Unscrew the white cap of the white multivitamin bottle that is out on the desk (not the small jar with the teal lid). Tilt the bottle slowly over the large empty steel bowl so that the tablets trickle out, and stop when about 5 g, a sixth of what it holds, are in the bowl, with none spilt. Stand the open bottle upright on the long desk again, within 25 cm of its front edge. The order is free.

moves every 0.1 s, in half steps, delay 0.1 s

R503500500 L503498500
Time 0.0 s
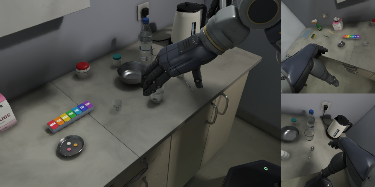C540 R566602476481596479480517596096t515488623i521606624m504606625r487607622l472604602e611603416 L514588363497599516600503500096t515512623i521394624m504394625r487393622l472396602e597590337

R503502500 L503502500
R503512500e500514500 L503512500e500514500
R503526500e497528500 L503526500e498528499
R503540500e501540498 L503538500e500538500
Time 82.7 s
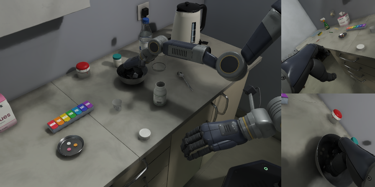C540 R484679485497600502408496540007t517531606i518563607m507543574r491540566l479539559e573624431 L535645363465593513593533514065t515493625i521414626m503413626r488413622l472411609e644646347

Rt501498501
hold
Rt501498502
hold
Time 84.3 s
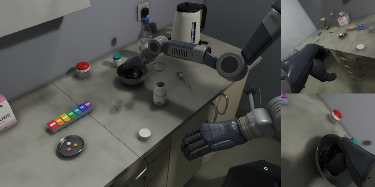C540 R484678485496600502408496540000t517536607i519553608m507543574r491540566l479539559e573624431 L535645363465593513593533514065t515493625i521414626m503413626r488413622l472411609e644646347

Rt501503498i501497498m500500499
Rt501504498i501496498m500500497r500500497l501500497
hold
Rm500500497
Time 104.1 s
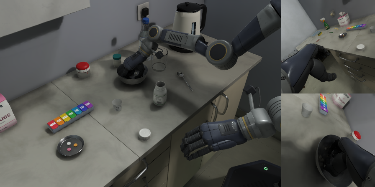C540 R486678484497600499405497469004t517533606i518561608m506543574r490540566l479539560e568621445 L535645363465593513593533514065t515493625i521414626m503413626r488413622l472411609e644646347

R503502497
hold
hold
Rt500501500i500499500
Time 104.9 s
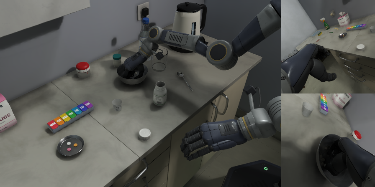C540 R486679484497600499405496469000t517536606i518557608m506543574r490540566l479539560e568622445 L535645363465593513593533514065t515493625i521414626m503413626r488413622l472411609e644646347

Rt500502500
Ri500495500
Rt500503500
Rt500504500i501495499
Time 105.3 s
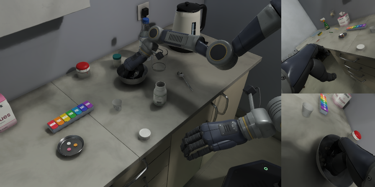C540 R486678484497600499405496469000t517537607i519554608m506543574r490540566l479539560e568622445 L535645363465593513593533514065t515493625i521414626m503413626r488413622l472411609e644646347

Rt500505500i501495499
Rt500501499i500499499
Rt501501499i500499499m500501499r500500499l500500499
hold
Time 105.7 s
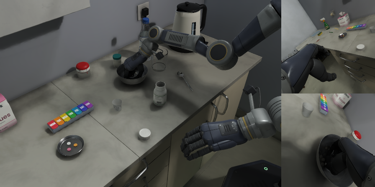C540 R486678484497600499405496469000t517539606i519552608m506543574r490540566l479539560e568622445 L535645363465593513593533514065t515493625i521414626m503413626r488413622l472411609e644646347

Rr500500498l500500498
Ri500499500m500500499
Rt500501500
hold
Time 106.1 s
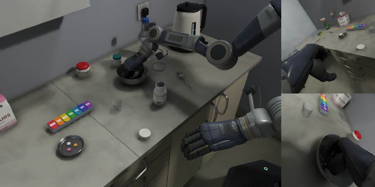C540 R486679484497600499405496469000t517539606i519551607m506544573r490540564l478539558e568622445 L535645363465593513593533514065t515493625i521414626m503413626r488413622l472411609e644646348

hold
R503498500
R503494500
R501490498
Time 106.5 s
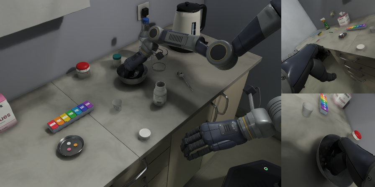C540 R486678484497600499405497469000t517539606i519551608m506544572r490540564l478539558e568622445 L535645363465593513593533514065t515493625i521414626m503413626r488413622l472411609e644646347

R501484498
R500482500
R501486498500502500500
R503484500500506500500
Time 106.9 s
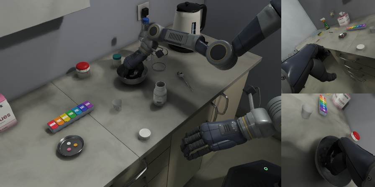C540 R486676484497600499405496469000t517539606i519551608m506544572r490540564l478539558e568621445 L535645363465593513593533514065t515493625i521414626m503413626r488413622l472411609e644646348

R502480501501510498500
R499472504500516497500
R496468510500520497500
R497470513503520497500
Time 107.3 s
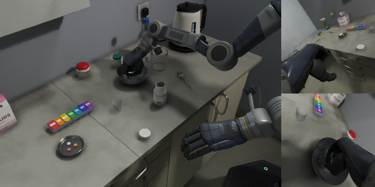C540 R485671485498600499402498478000t517539606i519551608m506544572r490540564l478539558e568621443 L535645363465593513593533514065t515493625i521414626m503413626r488413622l472411609e644646347

R497476513501516498500
R496484510501510498500
R498490509501506498500
hold
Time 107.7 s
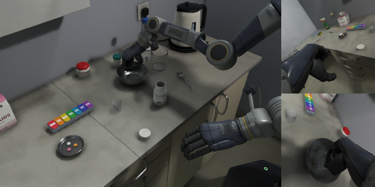C540 R484667488500600500401500488000t517539606i519551608m506544572r490540564l478539558e566620442 L535645363465593513593533514065t515493625i521414626m503413626r488413622l472411609e644646347

R503496500
hold
hold
R501496498
R501490498
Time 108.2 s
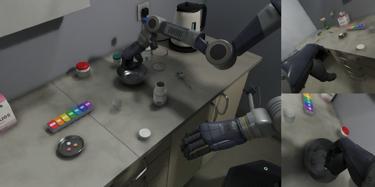C540 R484667488500600500401500489000t517539606i519551608m506544572r490540564l478539558e566619442 L535645363465593513593533514065t515493625i521414626m503413626r488413622l472411609e644646347

R503482497500502500500
R504476498500504500500
R504468498500506500500
R503462497500508500500e491488486
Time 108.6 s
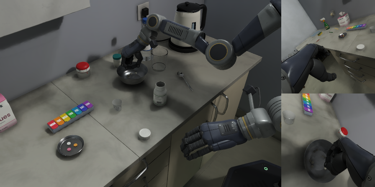C540 R484664488500600500400500490000t517539606i519551608m506544572r490540564l478539558e566619441 L535645363465593513593533514065t515493625i521414626m503413626r488413622l472411609e644646347

R503458497500508500500
R504460498499508502500
R506466500500508500500
R504472498
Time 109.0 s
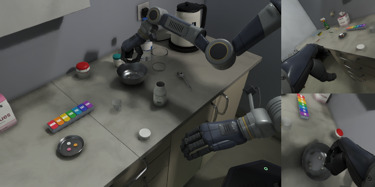C540 R484656488500600500400500496000t517539606i519551608m506544572r490540564l478539558e564617439 L535645363465593513593533514065t515493625i521414626m503413626r488413622l472411609e644646348

R501480498500502500500
R501488498500502500500
hold
hold
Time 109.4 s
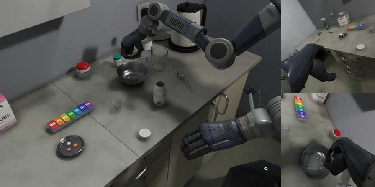C540 R485652488500600500400500499000t517539606i519551608m506544572r490540564l478539558e564616438 L535645363465593513593533514065t515493625i521414626m503413626r488413622l472411609e644646348

hold
Rt500500501i500500502m500500501
Rt501493509i498511512m500498510
Rt500475517i498530518m499509532r500500501
R503496500t497459516i501544515m498537549l501500501
Rt499461508i505539505m500560540r500500502
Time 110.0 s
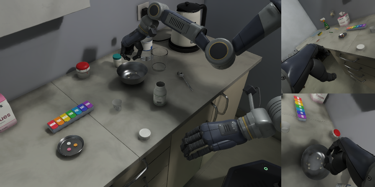C540 R485651488500600500400500499008t518531616i517564620m506542585r490540564l478539558e564616438 L535645363465593513593533514065t515493625i521414626m503413626r488413622l472411609e644646348

Rt500475501m501553520
Rt500488498i504510497l500500501
Rt499493498m501511499
hold
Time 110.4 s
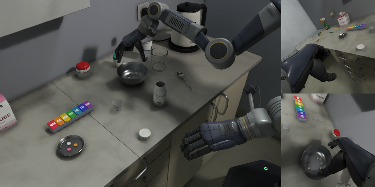C540 R485651488500600500400500499096t517491624i522602625m506603626r490540566l479539559e564616438 L535645363465593513593533514065t515493625i521414626m503413626r488413622l472411609e644646348

Rt499511501i501494500m500491500
Rt499517501i501490500m500488500
Rt499516501m500488500
Rt500512500i500491499m500488500
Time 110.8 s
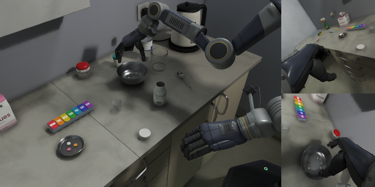C540 R485651488500600500400500499084t515498624i523596626m506598625r490540566l479539560e564616438 L535645363465593513593533514065t515493625i521414626m503413626r488413622l472411609e644646348

Rt500514500i500490500m500488500
Rt500514500i500489500m500488500
Rt500512500i500488500m500488500
Rt500509500i500488500m500488500
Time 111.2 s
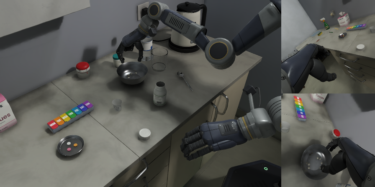C540 R485651488500600500400500499053t515515624i524583626m506583625r490540566l479539560e564616438 L535645363465593513593533514065t515493625i521414626m503413626r488413622l472411609e644646348

Rt500508500i500488500m500488500
Rt500509500i500488500m500488500
Rt500499500i500499500m500499500
Rt501505499i500496499m500497499r500500499l500500499
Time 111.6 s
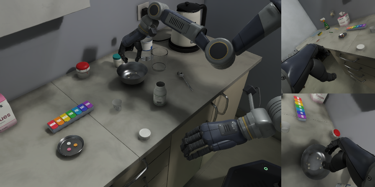C540 R485651488500600500400500499028t515526625i524568626m506568626r490540566l479539560e564616438 L535645363465593513593533514065t515493625i521414626m503413626r488413622l472411609e644646348

Rt500504500i500496500m500496500r499500500l501500500
Rt500505499i500495499m500496499r500500499
Rt501508498i499495499m500495499r500500497l500501498
Rt500500499i500499500m500499500r501500500l500500501
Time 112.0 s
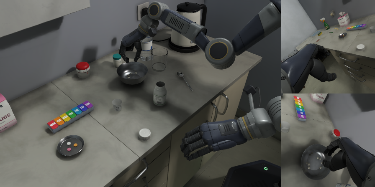C540 R485651488500600500400500499019t515530624i524564625m506564625r490540566l479539559e564616438 L535645363465593513593533514065t515493625i521414626m503413626r488413622l472411609e644646348

Rt500504500i500498500m500498500r500501500l500500499
Rt499497502i500501501m500500501r500500502l500500501
Rt500501500i500499500m500499500
Rt500498500i500501500m500501500l500500501
Rt500499500
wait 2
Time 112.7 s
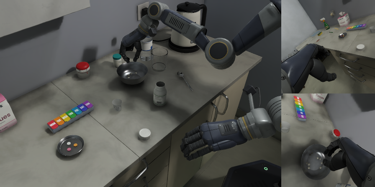C540 R485651488500600500400500499016t515531624i523562625m506563625r490540566l479539560e564616438 L535645363465593513593533514065t515493625i521414626m503413626r488413622l472411609e644646348

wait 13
R501504498500502500500
R500510497500504500500
R497520497499512502500
R496528499499520502500
R496540499497526500500
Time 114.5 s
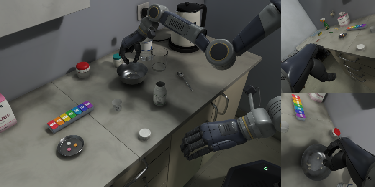C540 R484654487500600500400500504016t515531624i523562625m506563625r490540566l479539560e565617437 L535645363465593513593533514065t515493625i521414626m503413626r488413622l472411609e644646348

R494546498496532502500
R491550498496530502500
R493548499499522502500
R497544500500512500500
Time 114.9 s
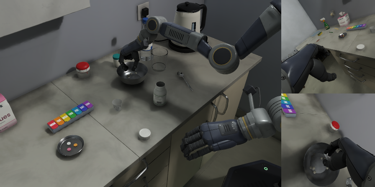C540 R482664487499600497403500525016t515531624i523562625m506563625r490540566l479539560e567620435 L535645363465593513593533514065t515493625i521414626m503413626r488413622l472411609e644646348

R498534499
R501522498e500500500
R503514500
R501508498
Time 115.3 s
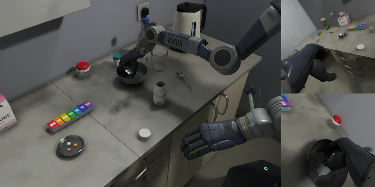C540 R481672487499600497405500530016t515531624i523562625m506563625r490540566l479539560e568621436 L535645363465593513593533514065t515493625i521414626m503413626r488413622l472411609e644646348

R503508500
R507504498
R510500498
R510502495t500502500m500499500
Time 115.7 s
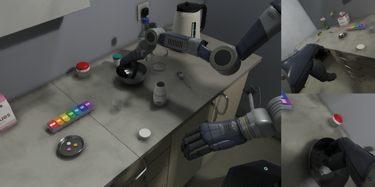C540 R482674487499600497405500530016t515532624i523562625m506563625r490540566l479539560e569621436 L535645363465593513593533514065t515493625i521414626m503413626r488413622l472411609e644646348

R511502494t500506498i500498499m500497499r500500498l500500498
Rt501508498i499496499m500496499r500500497l501500497
hold
Rt500503500i500498500m500499500r500500497l501501497
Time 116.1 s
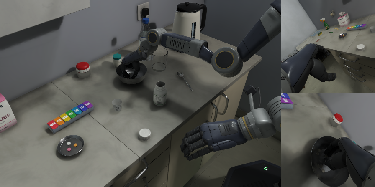C540 R483674486499600497405500530008t515537623i523561624m506560624r490540564l479539558e570622435 L535645363465593513593533514065t515493625i521414626m503413626r488413622l472411609e644646348

Rt499492503i501503502m500504502r500500502l500500502
Rt499491502i501504501r500500502l500500502
Rt499492502i501505502m501505502
R501502498t500502501i501496501m501497501r500500502l500500502
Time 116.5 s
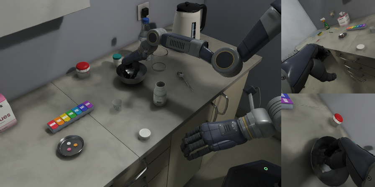C540 R483674486499600497405500530010t515536624i523561625m506561625r490540565l479539558e570622435 L535645363465593513593533514065t515493625i521414626m503413626r488413622l472411609e644646348

R500500500i500495500
R498500499t500506500i500493499m500495500
Rt500506499i499492499m499494499
Rt500506500m500494500
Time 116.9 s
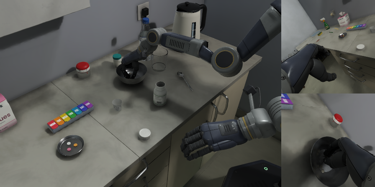C540 R483674486499600497405500530006t515537625i524557626m507558625r490540566l479539560e570622435 L535645363465593513593533514065t515493625i521414626m503413626r488413622l472411609e644646348

Rt500505500i500495500m500495500
Rt500506500i500495499m500495500
Rt500507499i500495499m500494500
Rt500506499i500497499m500497500
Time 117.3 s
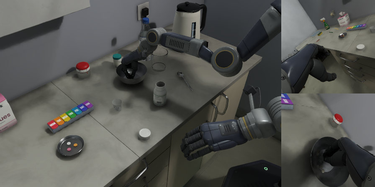C540 R483674486499600497405500530000t515541625i524550626m507552626r490540566l479539560e569622435 L535645362465593513593533514065t515493625i521414626m503413626r488413622l472411609e644646348

Rt500505498i499498499m500499499r500500498l500500499
Rt500507498i499496499m500497499l500500498
Rr500500497l500500497
Rr500501498
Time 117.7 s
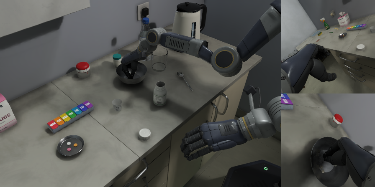C540 R483674486499600497405500530000t515542625i524547625m507550626r490540565l479539559e569622435 L535645362465593513593533514065t515493625i521414626m503413626r488413622l472411609e644646348

R503502500
Rm499497499r500501499
R503500500
R503496500
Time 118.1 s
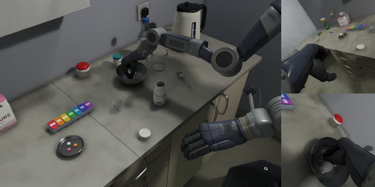C540 R482673486499600497405500530000t515543626i525548625m507549626r490541563l479539557e569622435 L535645363465593513593533514065t515493625i521414626m503413626r488413622l472411609e644646348

R503492500
R503486500
R501482498
R501482498
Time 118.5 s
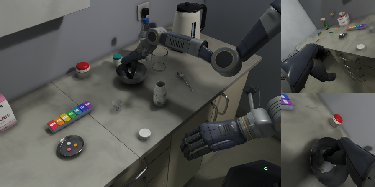C540 R483672487499600497405500530000t515543625i525549625m506549626r491541563l479539557e569622434 L535645363465593513593533514065t515493625i521414626m503413626r488413622l472411609e644646348

R501484498
R503486500t500500499i499502500m500501499
Rr500499502l500500501
Rt500501499i499501500l500500502
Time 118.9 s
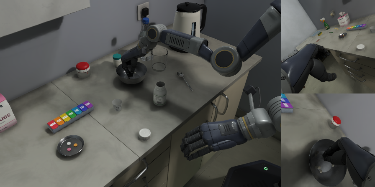C540 R483669486499600497405500530000t515543625i525549625m506549626r491541563l479539557e569621434 L535645363465593513593533514065t515493625i521414626m503413626r488413622l472411609e644646348

Rt500503499i499499500
Rt500504499m500499500
Rt500503499l501500500
hold
Rt500502499
hold
Rm500500499
R503492500t500500499i500501500m500502500
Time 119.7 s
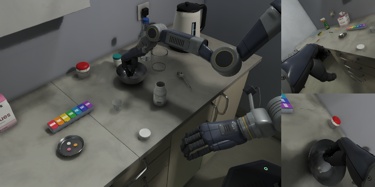C540 R483669486499600497405500530000t515542625i524551626m506550625r491540565l479539558e569621434 L535645363465593513593533514065t515493625i521414626m503413626r488413622l472411609e644646348

R504484501t500496500i500506500m500506500r499500501l500500501
R507474501t500494500i501507500m500507500
R511466502503500500500i500505499r500500501
R514456502504500498500
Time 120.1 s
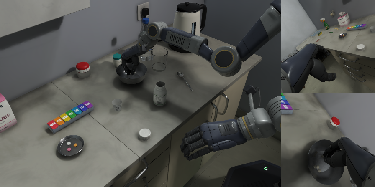C540 R483666487499600497405500530001t515539624i524555626m506555625r490540565l479539559e569621434 L535645363465593513593533514065t515493625i521414626m503413626r488413622l472411609e644646348

R514452502
R511456502503500500500e492488491
R510464504
R507474501i500500501
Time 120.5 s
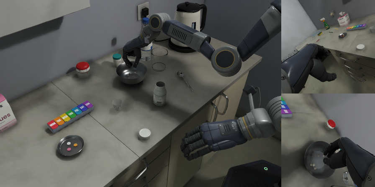C540 R486657488499600499405500530006t515536624i524557625m506557625r490540566l479539559e568620432 L535645363465593513593533514065t515493625i521414626m503413626r488413622l472411609e644646348

R506484500
hold
hold
R504500498501500498500t500499500i500501500m500502500
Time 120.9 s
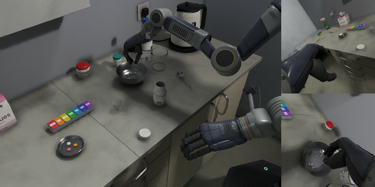C540 R487654488500600500405500530006t515536624i524557626m506557625r490540566l479539559e568619431 L535645363465593513593533514065t515493625i521414626m503413626r488413622l472411609e644646348

R507500498500500497500t500490500i500510500m500510500
R511502496498498493500t500482500i500518500m500518500
R517504496498498490500t500483500i500517500m500517501
R522506496496496486500
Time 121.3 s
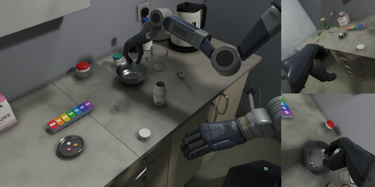C540 R488654488502600499405502530024t515528625i524566626m506566625r490540566l479539559e567619431 L535645363465593513593533514065t515493625i521414626m503413626r488413622l472411609e644646348

R527508494493496481500m500504500
R525508493493494478500
R525508493496494478500
R524506494496496483500
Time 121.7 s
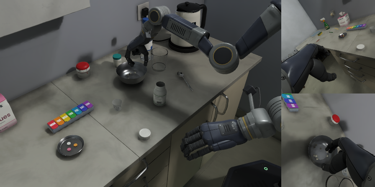C540 R493656486516599495405516526045t515517624i524576626m506577625r490540566l479539559e566617433 L535645363465593513593533514065t515493625i521414626m503413626r488413622l472411609e644646348

R520504496496498489500
R514502496498498493500
R508500497498498496500
R505500497
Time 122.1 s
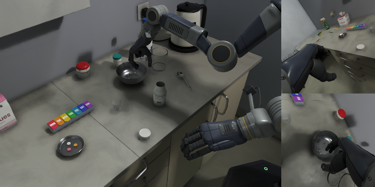C540 R497658485526596494406526523045t515517624i524576626m506577625r490540566l479539559e565616434 L535645363465593513593533514065t515493625i521414626m503413626r488413622l472411609e644646348

hold
hold
hold
R502504501
R502512501
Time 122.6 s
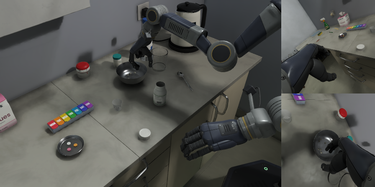C540 R498658485526596493406527523045t515517624i524576626m506577625r490540566l479539559e565616434 L535645363465593513593533514065t515493625i521414626m503413626r488413622l472411609e644646348

R502520501
R503526503
R503532503
R504532501
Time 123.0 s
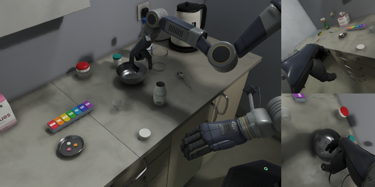C540 R498662486526596493406527523045t515517624i524576626m506577625r490540566l479539559e566618435 L535645363465593513593533514065t515493625i521414626m503413626r488413622l472411609e644646348

R503528500
R501526498
R500520497
R501512496
